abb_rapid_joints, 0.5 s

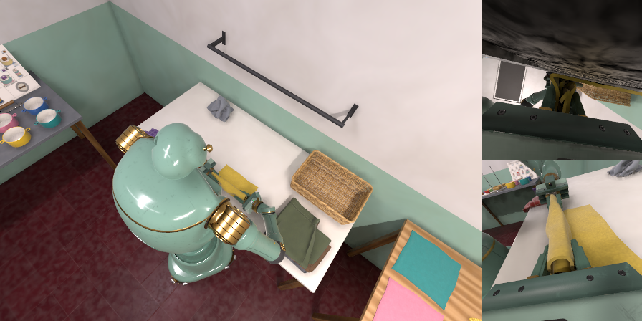R joints 20 37 -62 75 -61 54 -134, 315 -84 26, 0 94 -34, 100 0 1, 36. L joints 19 36 -62 77 -62 52 -131, 308 73 26, 0 -94 -35, 100 0 0, 19. Torso joints 429. Base. Camera -129 -369 1288, 43 29 -86, 64 -77 6
T_ROB_R: MoveAbsJ [19.6,36.9,-61.9,74.9,-61.2,54.1,-133.7], vmax, fine, tool0;
T_ROB_R: g_MoveTo 35.9;
T_ROB_L: MoveAbsJ [19.2,36.4,-62.4,76.5,-62.5,52.3,-130.8], vmax, fine, tool0;
T_ROB_L: g_MoveTo 18.7;
Set_torso [428.7];
Set_base [0.0,0.0,0.0];

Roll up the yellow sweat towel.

T_ROB_R: MoveAbsJ [19.7,36.9,-61.9,75.0,-61.2,54.2,-133.6], vmax, fine, tool0;
T_ROB_R: g_MoveTo 20.1;
T_ROB_L: g_MoveTo 14.3;
